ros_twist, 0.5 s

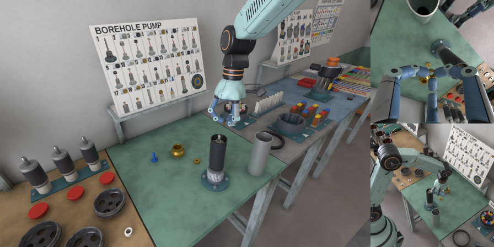R 419 -82 1005, -7 11 -99, -18 98 12, 12, tips 0 -16 132, 12 6 132, -12 7 132. Base. Camera 75 308 1336, 70 -46 -55, -57 -82 -3

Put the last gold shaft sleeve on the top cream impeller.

twist: {linear: {x: -0.066, y: 0.116, z: 0.035}, angular: {x: 0.00, y: 0.00, z: 0.00}}
gripper: {position: 0.000}
thumb: {thumb_x: 0.000, thumb_y: 0.000, thumb_z: 0.000}
index: {index_x: 0.002, index_y: 0.003, index_z: 0.003}
middle: {middle_x: 0.000, middle_y: 0.000, middle_z: 0.000}
cmd_vel: {linear: {x: 0.000, y: 0.000}, angular: {z: 0.000}}
